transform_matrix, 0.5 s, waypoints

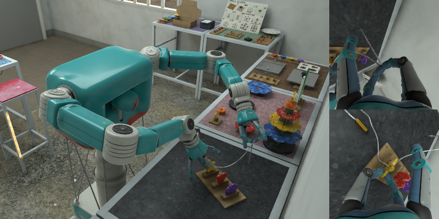R 508 23 54, 43 24 -87, 84 -46 29, 0, tips 0 -7 122, 77 0 122, 0 7 123, -76 0 122. L 644 142 156, 59 -49 -65, 65 76 1, 0, tips 0 4 112, 75 0 122, 0 -5 113, -75 0 122. Base. Camera 796 -757 817, -45 72 -53, 84 55 3
right matrix: 0.335 0.840 0.427 0.508 0.855 -0.462 0.237 0.023 0.397 0.286 -0.872 0.054; gripper: 0.000; thumb: 0.000 -0.007 0.122; index: 0.077 0.000 0.122; middle: 0.000 0.007 0.123; ring: -0.076 0.000 0.122
left matrix: -0.487 0.648 0.586 0.644 0.424 0.762 -0.490 0.142 -0.763 0.010 -0.646 0.156; gripper: 0.000; thumb: 0.000 0.004 0.112; index: 0.075 0.000 0.122; middle: 0.000 -0.005 0.113; ring: -0.075 0.000 0.122
base: 0.000 0.000 0.000

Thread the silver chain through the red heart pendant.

right matrix: 0.335 0.840 0.428 0.509 0.855 -0.462 0.238 0.024 0.397 0.286 -0.872 0.053; thumb: 0.000 0.007 0.113; index: 0.077 0.000 0.121; middle: 0.000 -0.015 0.107
left matrix: -0.487 0.648 0.586 0.644 0.424 0.762 -0.490 0.143 -0.764 0.010 -0.646 0.156; thumb: 0.000 -0.004 0.106; middle: 0.000 0.007 0.104; ring: -0.076 0.000 0.122
